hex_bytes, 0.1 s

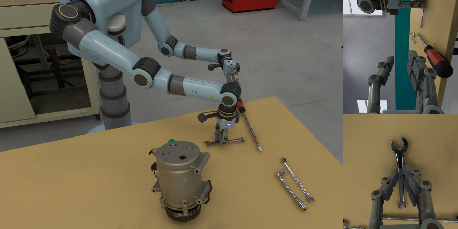R 206 812 780, -1 100 0, -17 0 99, 11. L 299 723 1064, 9 0 -100, 3 100 0, 28. Camera 824, 1 65 76, 100 -1 0

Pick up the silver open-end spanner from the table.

80180B7AC8037E67E4FFE8257F48B082880981FBB1
